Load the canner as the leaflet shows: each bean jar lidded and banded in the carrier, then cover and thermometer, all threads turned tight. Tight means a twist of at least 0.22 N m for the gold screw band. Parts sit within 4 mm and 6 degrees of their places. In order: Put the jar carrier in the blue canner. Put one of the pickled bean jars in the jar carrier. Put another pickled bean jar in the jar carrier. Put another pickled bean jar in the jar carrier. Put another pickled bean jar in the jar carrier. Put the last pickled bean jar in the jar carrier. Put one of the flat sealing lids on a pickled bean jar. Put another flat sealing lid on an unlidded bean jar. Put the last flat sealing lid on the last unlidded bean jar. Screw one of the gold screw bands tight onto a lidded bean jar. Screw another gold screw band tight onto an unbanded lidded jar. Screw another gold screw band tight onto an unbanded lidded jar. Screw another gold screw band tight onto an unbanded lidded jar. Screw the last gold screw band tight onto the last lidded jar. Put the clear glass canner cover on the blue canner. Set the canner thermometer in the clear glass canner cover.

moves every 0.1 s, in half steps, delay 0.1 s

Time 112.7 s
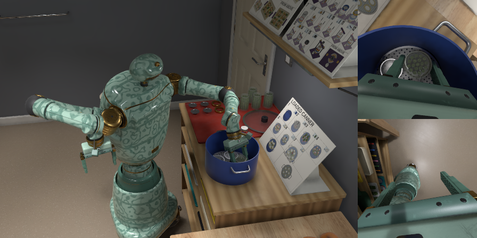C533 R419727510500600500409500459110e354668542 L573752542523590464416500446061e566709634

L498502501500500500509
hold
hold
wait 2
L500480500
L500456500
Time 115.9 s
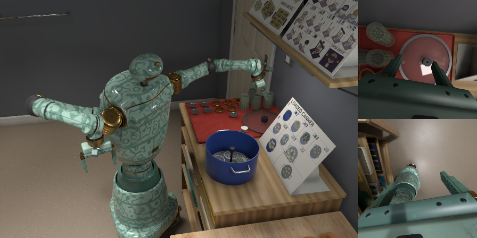C533 R419726510500600500409500459110e354668542 L631734674543590500501499400073e550703715

L545506617502474499500
L543512606502476499500
L536522589502480499500
L524532556501486497500
L510536522
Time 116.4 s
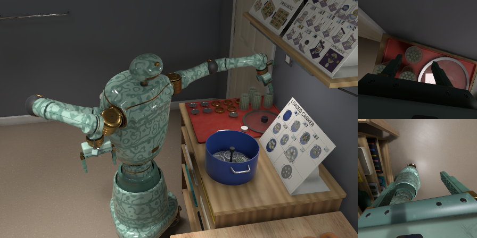C533 R419726510500600500409500459110e354668542 L644737703542590510523500403073e552703713

L502524506
L500506500
hold
hold
hold
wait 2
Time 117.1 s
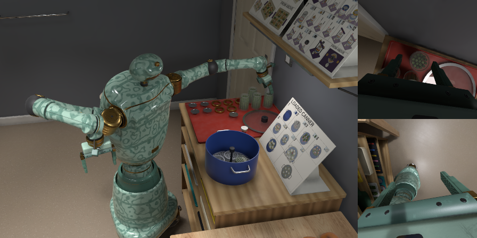C533 R419726510500600500409500459110e354668542 L645742706542590511525500403073e551704714

L501500497
hold
hold
hold
L507510496
L512522489
